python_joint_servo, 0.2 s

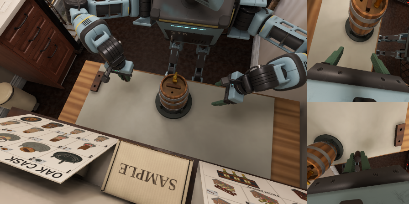R joints 151 45 -104 104 -66 94 58, 474 -228 251, -1 -1 -100, -1 -100 1, 18. L joints 129 57 -81 110 -61 81 -34, 458 187 241, -2 -49 -87, -100 0 2, 84. Torso joints 388. Base. Camera 790 72 929, -31 -19 -93, -27 96 -11
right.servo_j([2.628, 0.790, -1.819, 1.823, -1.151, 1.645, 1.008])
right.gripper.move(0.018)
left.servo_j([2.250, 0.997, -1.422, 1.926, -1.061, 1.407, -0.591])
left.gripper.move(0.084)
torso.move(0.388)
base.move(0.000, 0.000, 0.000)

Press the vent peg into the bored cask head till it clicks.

right.servo_j([2.644, 0.642, -1.802, 1.765, -1.094, 1.619, 1.089])
right.gripper.move(0.000)
left.servo_j([2.250, 0.997, -1.421, 1.925, -1.060, 1.407, -0.591])
